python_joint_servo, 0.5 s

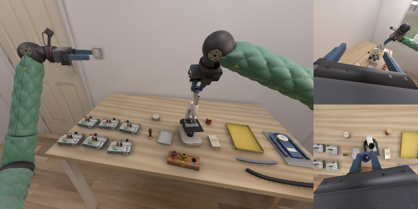R joints 89 33 -66 120 -108 98 63, 701 -10 345, 48 15 -86, 31 -95 0, 27. L joints 32 49 21 110 -69 76 -26, 672 497 468, 54 -84 -7, -84 -54 -2, 110. Torso joints 553. Camera 149 27 575, 83 22 -52, 26 -97 0
right.servo_j([1.553, 0.578, -1.156, 2.090, -1.883, 1.714, 1.100])
right.gripper.move(0.027)
left.servo_j([0.556, 0.848, 0.366, 1.922, -1.212, 1.331, -0.448])
left.gripper.move(0.110)
torso.move(0.553)

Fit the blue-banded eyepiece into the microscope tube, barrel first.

right.servo_j([1.546, 0.618, -1.144, 2.098, -1.871, 1.706, 1.067])
right.gripper.move(0.000)
left.servo_j([0.556, 0.847, 0.365, 1.921, -1.212, 1.332, -0.449])
